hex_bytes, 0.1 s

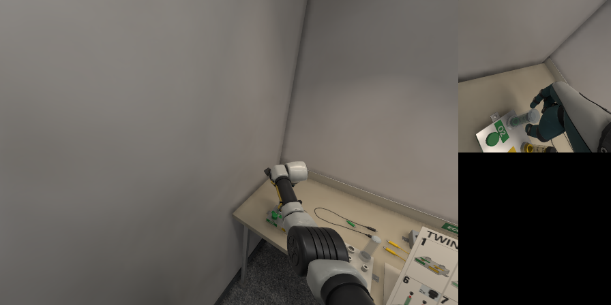R 259 566 618, 2 100 -1, 20 0 98, 20, tips 11 20 125, 20 66 126, 6 45 69, -10 42 62, -22 41 56. Base. Camera 719, 0 49 87, 100 0 0

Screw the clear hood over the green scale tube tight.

800800800800800800E447E382180081C7DC802800800800800800800800800800800800800
